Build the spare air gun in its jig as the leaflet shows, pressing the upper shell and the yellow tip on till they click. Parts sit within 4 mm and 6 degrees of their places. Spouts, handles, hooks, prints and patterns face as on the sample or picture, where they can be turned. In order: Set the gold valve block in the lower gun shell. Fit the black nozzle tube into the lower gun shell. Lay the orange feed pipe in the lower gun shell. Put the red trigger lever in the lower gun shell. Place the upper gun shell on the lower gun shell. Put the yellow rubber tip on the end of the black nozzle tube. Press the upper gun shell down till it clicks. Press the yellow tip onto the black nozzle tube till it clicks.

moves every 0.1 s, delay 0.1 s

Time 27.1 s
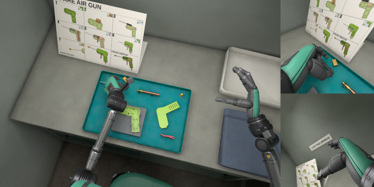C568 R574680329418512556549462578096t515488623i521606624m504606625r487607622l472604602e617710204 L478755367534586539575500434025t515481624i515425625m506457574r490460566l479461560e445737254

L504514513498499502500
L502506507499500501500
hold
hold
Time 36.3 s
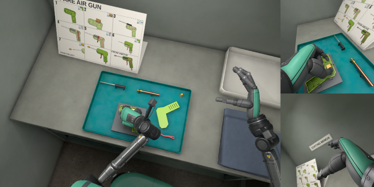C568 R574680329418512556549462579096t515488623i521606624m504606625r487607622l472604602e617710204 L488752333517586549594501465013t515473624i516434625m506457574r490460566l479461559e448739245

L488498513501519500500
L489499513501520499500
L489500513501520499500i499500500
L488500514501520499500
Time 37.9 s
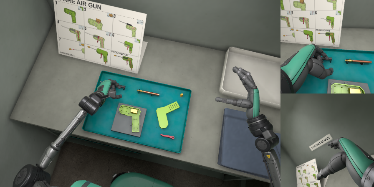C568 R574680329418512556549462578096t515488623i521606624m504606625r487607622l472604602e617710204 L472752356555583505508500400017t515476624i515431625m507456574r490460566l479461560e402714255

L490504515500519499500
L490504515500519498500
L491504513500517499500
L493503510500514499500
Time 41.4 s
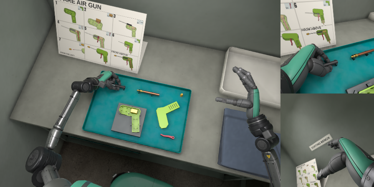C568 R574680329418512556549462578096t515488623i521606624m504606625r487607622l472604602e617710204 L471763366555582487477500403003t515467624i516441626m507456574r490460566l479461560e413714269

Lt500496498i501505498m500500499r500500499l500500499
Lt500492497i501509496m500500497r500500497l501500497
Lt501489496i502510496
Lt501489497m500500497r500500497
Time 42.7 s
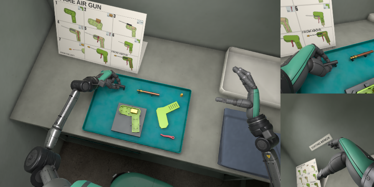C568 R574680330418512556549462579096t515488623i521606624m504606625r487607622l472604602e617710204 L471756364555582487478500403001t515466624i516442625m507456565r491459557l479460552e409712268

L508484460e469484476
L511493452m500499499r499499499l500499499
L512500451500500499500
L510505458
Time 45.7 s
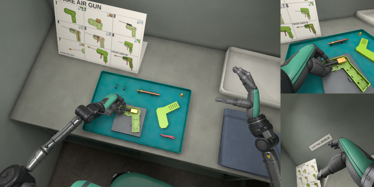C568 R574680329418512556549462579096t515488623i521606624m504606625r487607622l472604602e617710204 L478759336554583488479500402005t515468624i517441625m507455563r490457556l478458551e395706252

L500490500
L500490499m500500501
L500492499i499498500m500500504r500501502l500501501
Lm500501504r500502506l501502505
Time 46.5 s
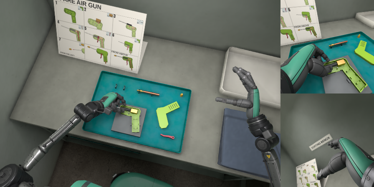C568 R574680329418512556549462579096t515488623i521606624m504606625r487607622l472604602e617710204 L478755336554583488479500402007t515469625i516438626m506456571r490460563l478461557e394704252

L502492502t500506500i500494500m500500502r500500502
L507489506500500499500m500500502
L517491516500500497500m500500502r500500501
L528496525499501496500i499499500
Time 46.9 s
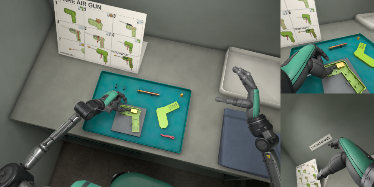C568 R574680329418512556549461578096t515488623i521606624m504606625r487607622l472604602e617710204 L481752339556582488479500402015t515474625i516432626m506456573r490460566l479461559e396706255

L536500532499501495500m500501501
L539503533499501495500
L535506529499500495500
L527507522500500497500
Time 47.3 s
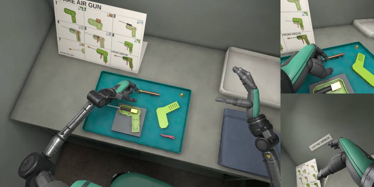C568 R574680330418512556549462579096t515488623i521606624m504606625r487607622l472604602e617710204 L497753351561578485477500403015t515475625i515432626m506457574r490460566l479461559e412716266

L517507514
L509505508500499499500
hold
hold
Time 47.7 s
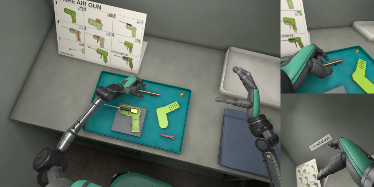C568 R574680329418512556549462578096t515488623i521606624m504606625r487607622l472604602e617710204 L502755356563576485477500403015t515475625i515432626m506457574r490460566l479461559e418719269

L500500500501500500500
hold
L500500500
L501500500
L504502502
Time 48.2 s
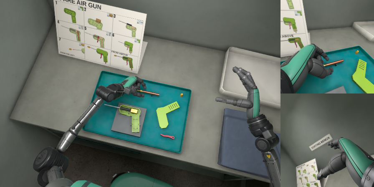C568 R574680329418512556549462578096t515488623i521606624m504606625r487607622l472604602e617710204 L502755356563577486477501403015t515475625i515432626m506457574r490460566l479461559e418719269

L508505504
L511510506
L511514506
L507516504
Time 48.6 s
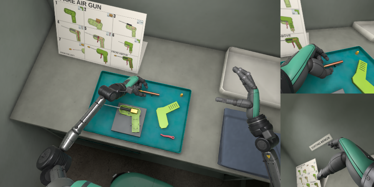C568 R574680329418512556549462578096t515488623i521606624m504606625r487607622l472604602e617710204 L506759358563576485477500403015t515475625i515432626m506457574r490460566l479461559e422720270

L502514501500500501500
L500510500
L500506500500500500500
hold
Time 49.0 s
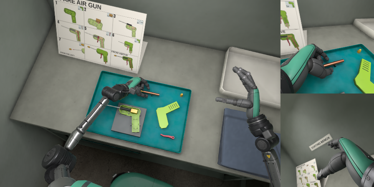C568 R574680329418512556549462578096t515488623i521606624m504606625r487607622l472604602e617710204 L506763358562577485477500403015t515475625i515432626m506457574r490460566l479461559e424721270

hold
hold
Lt500495500i500506500
Lt500494500
Lt500494500i501507500
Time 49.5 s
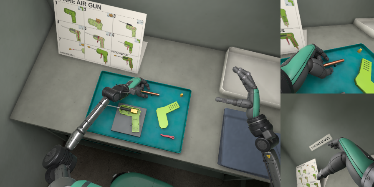C568 R574680329418512556549462578096t515488623i521606624m504606625r487607622l472604602e617710204 L506764358562577485477500403012t515473625i515435626m506457574r490460566l479461559e424722270

Lt500495500i501507500
Lt500495500i501507500
Lt500495500i501507500
Lt500495500i501507500
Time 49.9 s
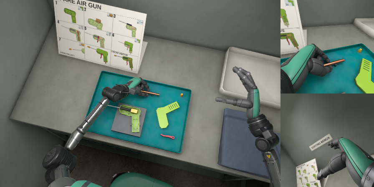C568 R574680329418512556549462579096t515488623i521606624m504606625r487607622l472604602e617710204 L506764358562577485477500403002t515467625i516442626m506457574r490460566l479461559e424722270

Lt500496499i501506498
Lt500491497i501510496m500500497r500499498l500499498
Lt501486494i502513494r500500497l501500497
Lt502483494i502511495m500500497
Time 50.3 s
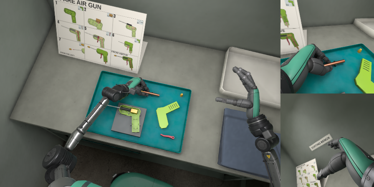C568 R574680329418512556549462578096t515488623i521606624m504606625r487607622l472604602e617710204 L506764358562577485477500403001t515468625i516446626m506457573r490460565l479461558e424721270

Li502510495m500500497r500500497l501499497
Lt501487496i502512495m500500497r500500497l501499497
Li502513495m500500497
Lm500500497r500500497l500500498
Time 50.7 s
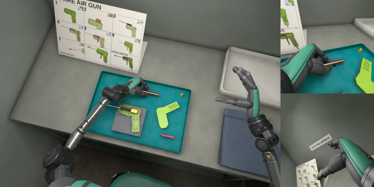C568 R574680329418512556549462579096t515488623i521606624m504606625r487607622l472604602e617710204 L506764358562577485477500403000t515465624i516444626m506457569r490460561l479460555e424722270

L500497500
L500491500m500500497r500499497l500500498
L499485499500498500500
L499482497500493500500m500500497r500499498l500499498
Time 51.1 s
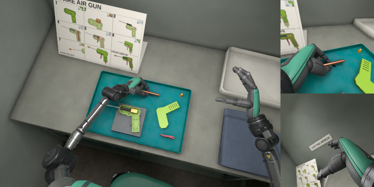C568 R574680329418512556549462579096t515488623i521606624m504606625r487607622l472604602e617710204 L506761358563577486478500402000t515465624i516444626m506456566r490459558l479460552e423721270

L499483494500488500500
L499484490500485500500
L497486487500482500500m500499499r499499499l500499499
L496488485500481500500
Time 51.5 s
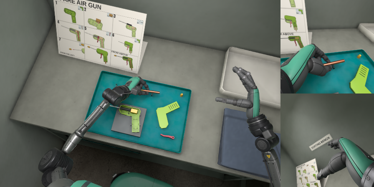C568 R574680329418512556549462579096t515488623i521606624m504606625r487607622l472604602e617710204 L505754355564577499498500400000t515465624i516444626m506456564r490459557l478459551e420723265

L496491483500480500500
L496493481500480500500t502488496m500499499r500498499e507516475
L496496481500480500500
L496497481500480500500
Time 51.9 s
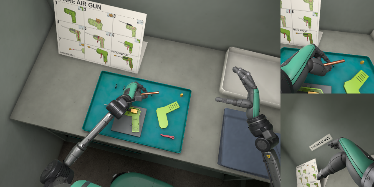C568 R574680329418512556549462579096t515488623i521606624m504606625r487607622l472604602e617710204 L504751349562577515523500403001t515465624i516444626m506455563r490457556l478458551e423730254

L496499481499480500500
L496500480499481501500
L497500480500481501500
L497500480500481500500e520511479
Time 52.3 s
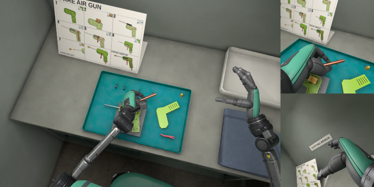C568 R574680329418512556549462579096t515488623i521606624m504606625r487607622l472604602e617710204 L501751342555577531549500413001t515465624i516444626m506454563r490457556l478458550e430736243

L497500480499480500500e521509481
L497501480499480500500e522508483
L497501481499480501500
L497502480499481501500e521506487
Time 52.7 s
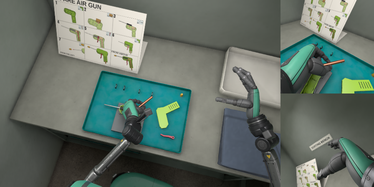C568 R574680329418512556549462579096t515488623i521606624m504606625r487607622l472604602e617710204 L499751334543577547574500432001t515465624i516444626m506454563r490457556l478458550e439739236

L498501481500481501500e515503495
L498501481500481500500e511501502
L498502481499481500500e512501504
L497502481499480500500e517502500
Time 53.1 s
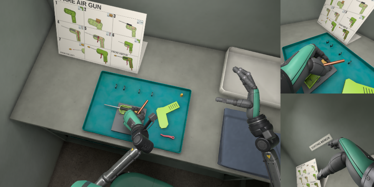C568 R574680329418512556549462578096t515488623i521606624m504606625r487607622l472604602e617710204 L497751326528577557589500455001t515465624i516444626m506454563r490457556l478458550e444740235

L497503482499480501500
L498504482499481501500
L499506482499481500500
L498507483499481500500
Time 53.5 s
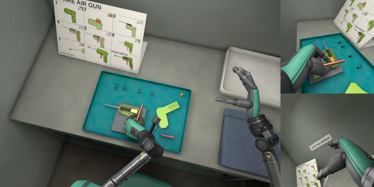C568 R574680329418512556549462578096t515488623i521606624m504606625r487607622l472604602e617710204 L495752320513578562598501478001t515465624i516444626m506454563r490457556l478458550e453741232

L498507485499482500500
L498506488500485500500
L498507491500488500500
L498507492499493500500
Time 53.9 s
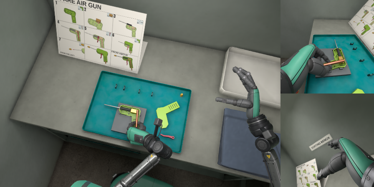C568 R574680329418512556549462578096t515488623i521606624m504606625r487607622l472604602e617710204 L494755314499578563600500502001t515465624i516444626m506454563r490457556l478458550e460741230

L498506493
hold
hold
L500500500
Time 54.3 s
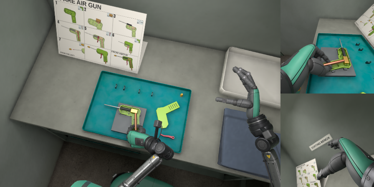C568 R574680329418512556549462578096t515488623i521606624m504606625r487607622l472604602e617710204 L493757312496578562600500506001t515465624i516444626m506454563r490457556l478458550e460741228

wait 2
L500501501499499500500
L499502502
L499504502
L499505501
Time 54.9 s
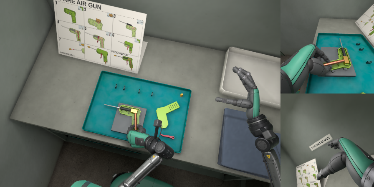C568 R574680329418512556549462578096t515488623i521606624m504606625r487607622l472604602e617710204 L493758312495579561600500507001t515465624i516444626m506454563r490457556l478458550e460741229

L500505501
L500504501
L500503500
hold
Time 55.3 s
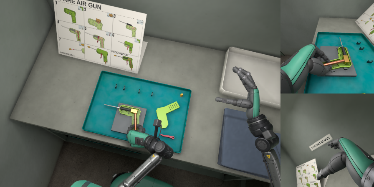C568 R574680329418512556549462578096t515488623i521606624m504606625r487607622l472604602e617710204 L493760313495579562600501507001t515465624i516444626m506454563r490457556l478458550e460741229

L500501500
hold
hold
Lt500493498i501508497
Lt500499500i500501500
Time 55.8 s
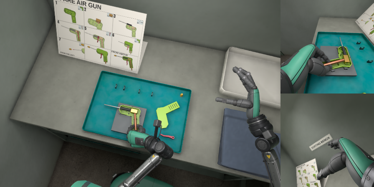C568 R574680329418512556549462578096t515488623i521606624m504606625r487607622l472604602e617710204 L493760312496579562600500507001t516465624i516444626m506454563r490457556l478458550e460741228

Lt500501500i500499500
Lt500502500i500499500
Lt500503500i500498500
Lt500504500
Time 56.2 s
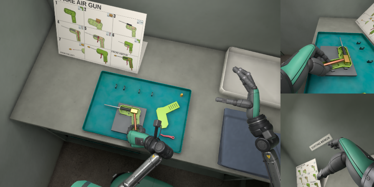C568 R574680329418512556549462578096t515488623i521606624m504606625r487607622l472604602e617710204 L493760312496579562600500507002t516466624i516443626m506454563r490457556l478458550e460741228

Lt500505500i500497499
Li499496500
Lt499506501
Li499496500
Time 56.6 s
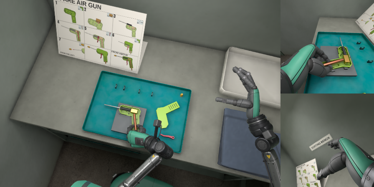C568 R574680329418512556549462578096t515488623i521606624m504606625r487607622l472604602e617710204 L493760313495579561600501507004t517467623i516442625m506455563r490457556l478458550e460741228

L500500500t499506502i499495501
L500499500t499507502
L500496500t498505502i499496501m500502512r500503510l501503509e498500504
L500493500t498498499i500502499m500502511
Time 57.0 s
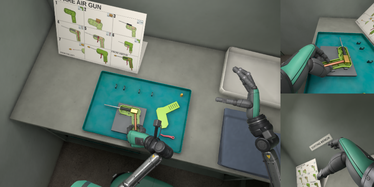C568 R574680329418512556549462578096t515488623i521606624m504606625r487607622l472604602e617710204 L493759312495579561600501507009t516471625i515439626m507455564r490457557l478459552e460741229

L499490501t499497500i500499500m500501507r500502506l500501506
L499490500m500500502r500500502l500500502
L500492500i500498501m500500502r500500502l500500501
Lr500500502
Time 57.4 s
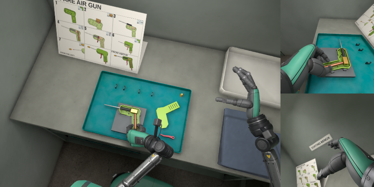C568 R574680329418512556549462578096t515488623i521606624m504606625r487607622l472604602e617710204 L492756313495579561600501507006t515468624i516438625m507457572r490459564l479461558e460741230

L500498500
hold
hold
L500496500500501500500t500504500i499497500
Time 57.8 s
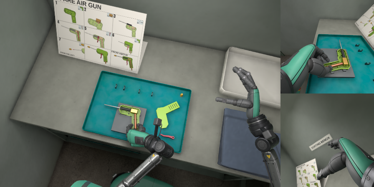C568 R574680329418512556549462579096t515488623i521606624m504606625r487607622l472604602e617710204 L493755313495579561600501507006t515468625i516438626m507457574r490460566l479461559e460741230

L501492499500503500500i499496500
L503491498500507500500
L505492497501512500500
L508495496501516500500
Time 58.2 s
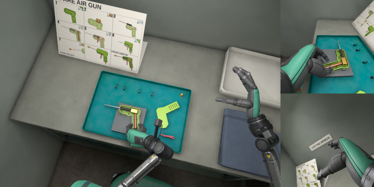C568 R574680329418512556549462579096t515488623i521606624m504606625r487607622l472604602e617710204 L494752312501579562600500497011t515472625i515435626m507457575r490460566l479461559e458741229

L510497495501518500500
L512498495502519500500
L512499495502519500500e475499497
L515500496501520499500e476498500
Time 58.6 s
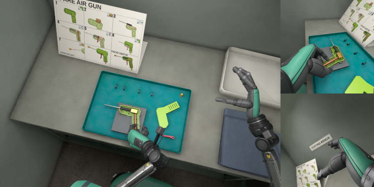C568 R574680329418512556549462579096t515488623i521606624m504606625r487607622l472604602e617710204 L499751310518577561596501471012t515472625i515434626m507457575r490460566l479461559e449741227

L517501497501520499500e478498501
L519501499502520499500
L521500501502519499500
L524500503501519499500
